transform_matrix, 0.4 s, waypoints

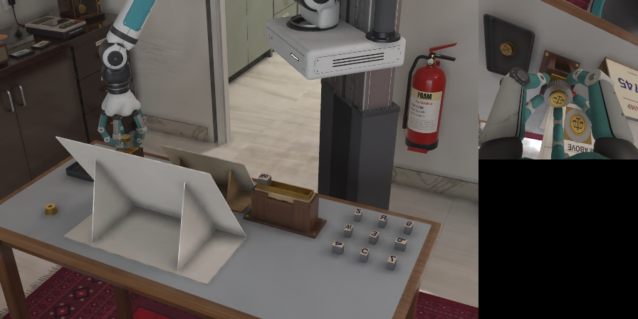R 622 -2 131, 0 0 -100, -18 98 0, 56, tips 0 -36 146, 34 -11 146, 21 29 147, -21 29 146, -34 -11 147. Base. Camera 738 1524 880, -25 -84 -48, -95 30 -3
matrix: -0.983 -0.184 -0.002 0.622 -0.184 0.983 -0.002 -0.002 0.002 -0.002 -1.000 0.131; gripper: 0.056; thumb: 0.000 -0.036 0.146; index: 0.034 -0.011 0.146; middle: 0.021 0.029 0.147; ring: -0.021 0.029 0.146; little: -0.034 -0.011 0.147
base: 0.000 0.000 0.000

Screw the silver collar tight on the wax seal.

matrix: -0.499 -0.867 -0.002 0.622 -0.867 0.499 -0.001 -0.002 0.002 0.002 -1.000 0.131; gripper: 0.050; thumb: 0.000 -0.032 0.146; index: 0.030 -0.010 0.146; middle: 0.019 0.026 0.147; ring: -0.019 0.026 0.146; little: -0.029 -0.009 0.147
